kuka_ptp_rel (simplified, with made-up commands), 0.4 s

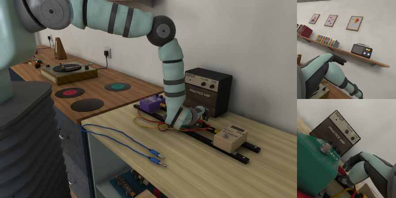R joints 13 83 -106 77 119 84 -15, 157 -726 801, 37 -44 -82, 53 -63 57, 21, tips 13 23 104, 18 56 105, 4 56 105. L joints 29 43 -23 118 66 -20 65, 484 69 1176, 12 -98 -14, -91 -5 -41, 81, tips 13 10 103, 18 -89 104, 3 -89 105. Torso joints 318. Camera -629 -482 1234, 92 -2 -39, -2 -100 0

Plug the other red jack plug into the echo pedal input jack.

R: GRIP(11.3)
R: SET_thumb({thumb_x 0.6, thumb_y 4.3, thumb_z 0.0})
R: SET_index({index_x 0.7, index_y -5.7, index_z 0.0})
R: SET_middle({middle_x 0.0, middle_y -4.1, middle_z 0.0})
